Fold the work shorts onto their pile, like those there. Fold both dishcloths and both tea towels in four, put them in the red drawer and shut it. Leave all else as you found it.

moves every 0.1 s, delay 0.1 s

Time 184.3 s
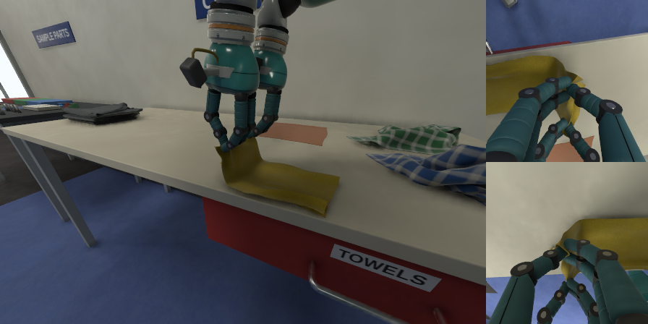C526 R505525341483599501581515443000t500492645i512504646m488503646e577457301 L492525322493598516418485555000t500508646i512498647m488498646e423459301 E500526

R501500501
hold
hold
R505498499501500501500 L505498498501500501500
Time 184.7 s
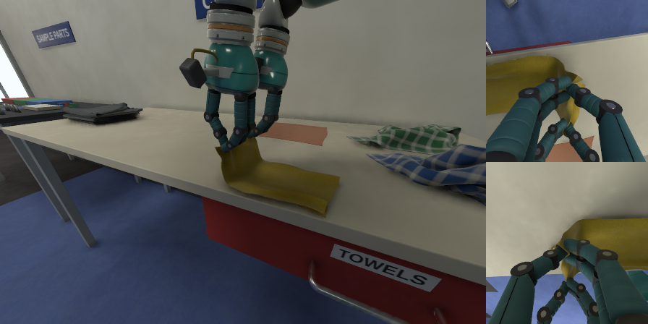C526 R505525341482598501581515443000t500492645i512504646m488503646e577457301 L492525322493598516418485555000t500508646i512498647m488498646e423459301 E500526

R511496497502501502500 L510496496502500503500
R517495494503501503500 L516494494502500504500
R522494492503501504500 L520495492503500505500
R523495491503501505500 L522496490503500505500
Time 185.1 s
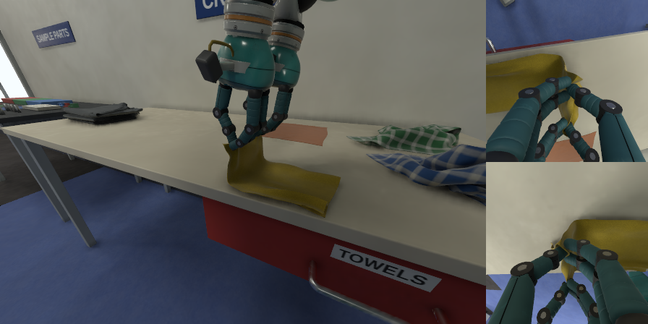C526 R511523339478597505579521443000t500492645i512504646m488503646e587456297 L498523320488597519419479554000t500508646i512498647m488498646e432457302 E500526

R522497491503501505500 L521497490503500505500
R521499490504501505500 L520498490503500505500
R521500490504501505500 L520501489504500505500
R521503489503501505500e529498481 L519503488504499505500
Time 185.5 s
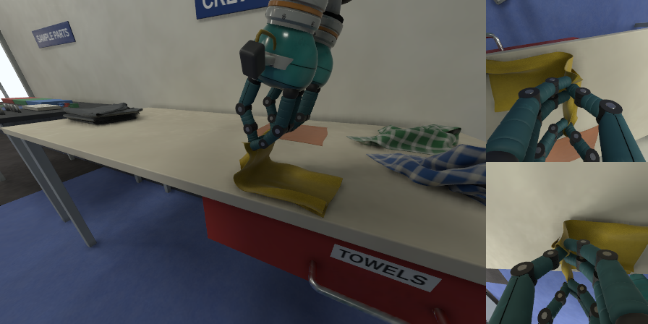C526 R520522334471595511577530443000t500492645i512504646m488503646e601456290 L508522316480595525421470553000t500508646i512498647m488498646e445456303 E500526

R520506488503501505500 L519506487503499505500
R519508488504501505500 L518509487503500505500
R519510487504501505500 L518511487504500505500
R518512487503501505500 L517513486504499505500
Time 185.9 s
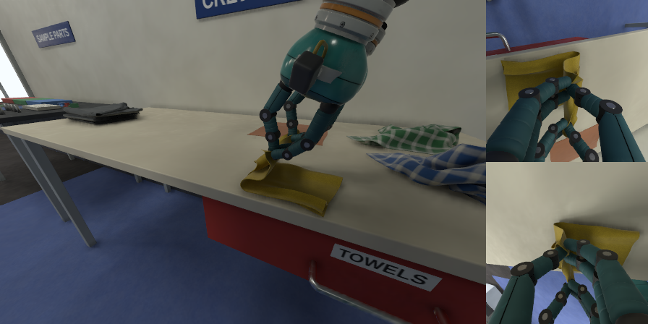C526 R529525329464592516573539444000t500492645i512504646m488503646e612456282 L516525310473592529423461550000t500508646i512498647m488498646e458457301 E500526

R517513488503501505500 L517513486503499505500
R516513489504500505500 L516513488503499504500
R516514489503500505500 L515515489503500504500
R516516490503501504500 L514517489503500504500
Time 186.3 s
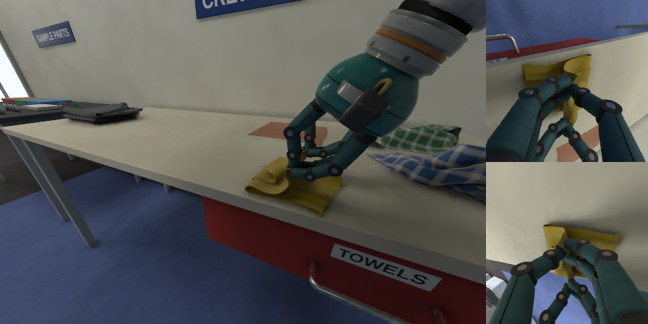C526 R535531324457588520570547446000t500492645i512504646m488503646e621458273 L523531305466588534426453548000t500508646i512498647m488498646e471461297 E500526

R515517491503501504500 L514517489503499504500
R511513493502500503500 L510513492502499503500
R507509496502500502500 L506509495
R503505499 L502506498
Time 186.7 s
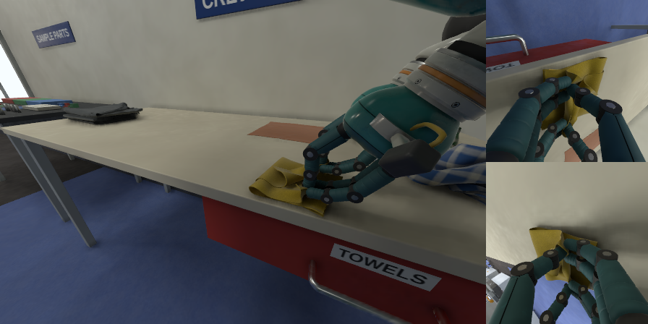C526 R540536321453585523567551447000t500492645i512504646m488503646e624460268 L527536302462585536427448545000t500508646i512498647m488498646e478464294 E500526

L500503499500500500500
hold
R501500500
L501500499
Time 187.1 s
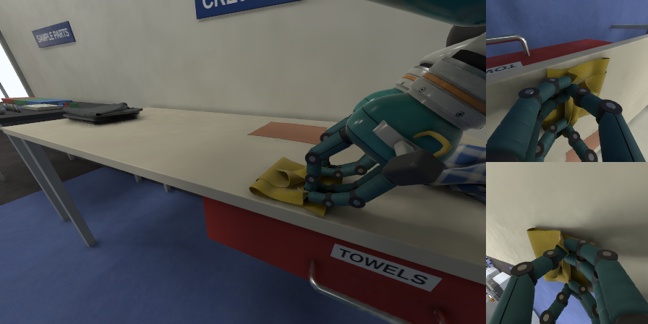C526 R540537320453585524567552447000t500492645i512504646m488503646e625460267 L527537302462585536428448545000t500508646i512498647m488498646e479465293 E500526

R503500499 L503500497
R506500497 L504500496
L503501497
hold
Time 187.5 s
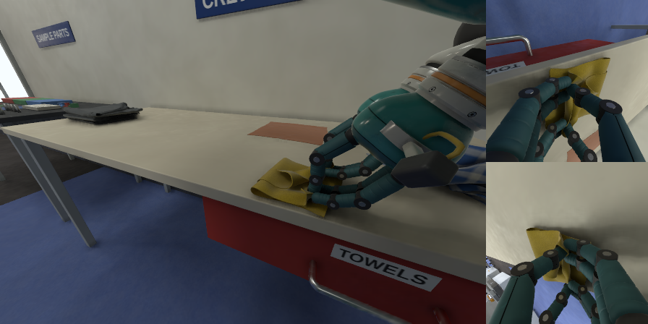C526 R542537319453585524567552447000t500492645i512504646m488503646e626460266 L528537301462585536428448545000t500508646i512498647m488498646e480465293 E500526

hold
L500500500
hold
R501499501499500498500t500506497i500495498m500495498 L500499499498500498500t500491496i500506497m500505498
R501497501496500495500t500498499i500504499m500504499 L499497499496501495500t500500498i500496499m500495499
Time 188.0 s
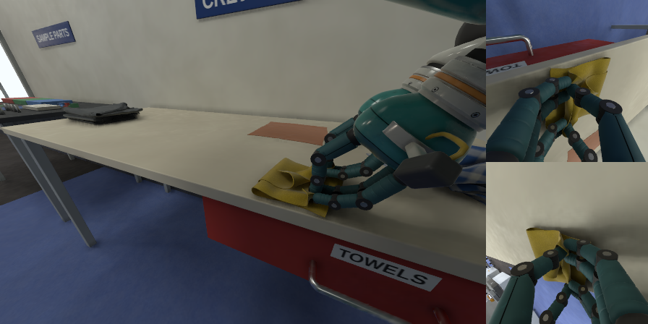C526 R542537319454586523568551447000t500492645i512504646m488503646e626460266 L529537301463586536427449546000t500508646i512498647m488498646e480465293 E500526

R500496501495500493500t500489500i500514500m500515500 L499497500495501492500t500510499i500485499m500485500
R499497501494499492500t500487501i500517501m500518501 L499497500494501492500t500514500i500482500m500482500
R500499499494499491500t500489501i500514501m500515501 L500498500494501492500t500513501m500485501
R500499499494499492500m500507500e490495513 L501499500494501492500t500506501m500492501
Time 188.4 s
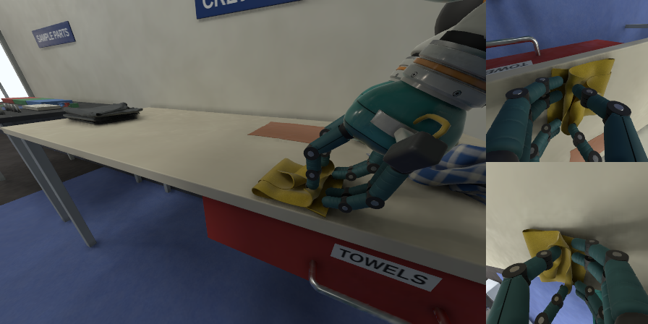C526 R542536319462591516573540444019t500481645i512517646m488517647e623459270 L529536300472591530423460550018t500519645i512484646m488484646e475465296 E500526

R500499499494499492500i500503500 L501500500494501492500t500502500m500497500
R501500499494499492500 L501500500494501492500
R502501498494499491500 L502501499494501491500
R502501498494499491500 L502502498494501492500
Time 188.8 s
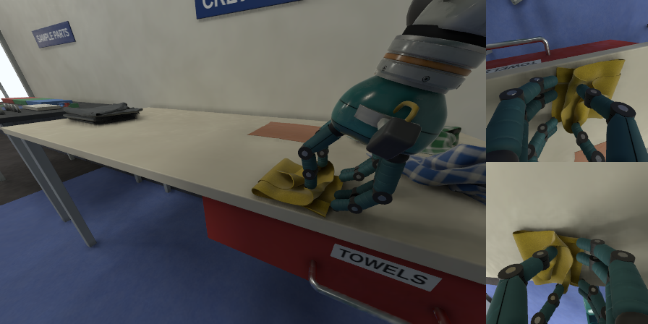C526 R543536318476597506578523442027t500478645i512521647m488521646e617457277 L530536300486597521419477555026t500522645i512479647m488479646e465467299 E500526

R501501499496499494500 L502501499496500494500
L501500500498500497500
L500500500
hold
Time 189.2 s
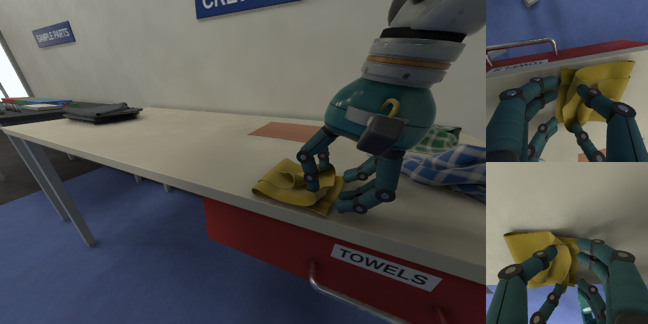C526 R544536318481598502580517442027t500478645i512521647m488521646e615457279 L531536300492598517419483556026t500522645i512479647m488479646e462468300 E500526

hold
R505500497498500498500 L505500497498500498500
R511500493497500496500 L511500493497500496500e502500499
R515500490496499494500 L515500489496501494500
R516500488495499492500 L516499488495501492500
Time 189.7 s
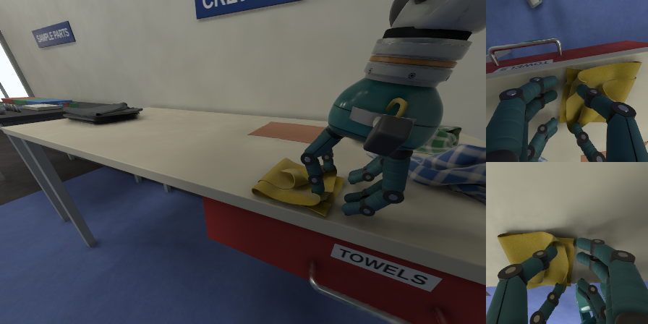C526 R546536316484599500580513442027t500477645i512521647m488521646e616457278 L533536298495599514418487556026t500522645i512479647m488479646e463468300 E500526

R514497490495499493500 L514497490495501493500
R511493493496499495500 L510493493496501495500
R507486495498500497500 L507486495
R503481497 L503481498
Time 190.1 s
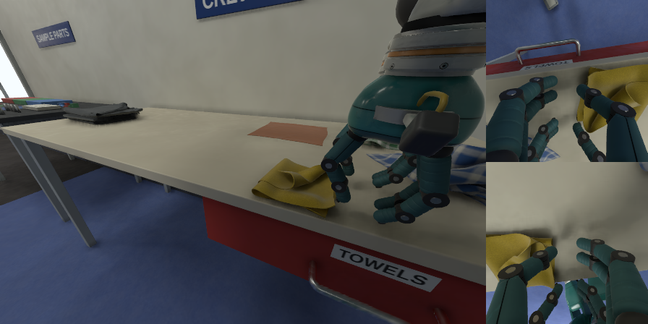C526 R552535312494600493582501442027t500477645i512521647m488521646e616455277 L539535293504600508418499558026t500522645i512479647m488479646e463470300 E500526

R498480501 L499480501
R495483504 L494483504
R490484507 L490484507
R487485509 L487485509
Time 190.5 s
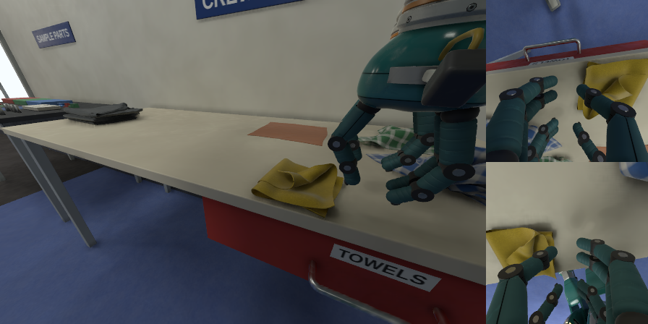C526 R552527312494600493582501442027t500477645i512521647m488521646e616452277 L539526294505600507418500558026t500522645i512479647m488479646e462465300 E500526

R483486512e484493514 L483486512
R480487513 L481487514
R482491512 L482491512
R487494509 L487495509
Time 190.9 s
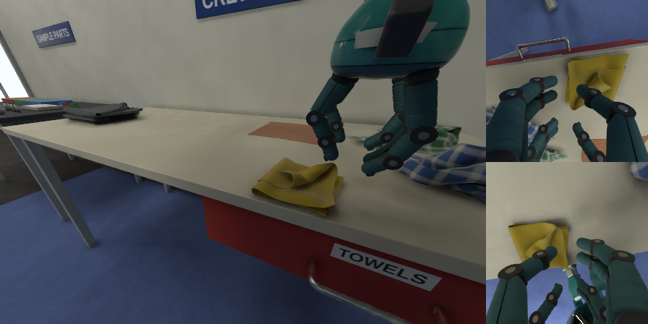C526 R545520317495600493582500442027t500477645i512521647m488521646e610449282 L532520299505600507418500558026t500522645i512479647m488479646e454462302 E500526

R494498505 L494498504
L499499501
hold
hold
